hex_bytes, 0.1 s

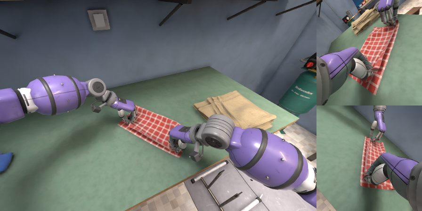R 72 466 262, -2 100 -4, -65 2 76, 0, tips 15 42 123, 21 56 126, 4 56 125, -13 50 122. L -143 466 407, -2 100 -3, -95 -3 -31, 0, tips 16 -44 123, 21 -58 126, 4 -59 126, -13 -52 121. Base. Head 8 42. Camera 495, 0 67 74, 100 0 0

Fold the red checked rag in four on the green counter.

800800800800800800FFF80080080080080080080080080080080080080080080080A7E37FEFFF800800800800800800800800800800800800800800800800800
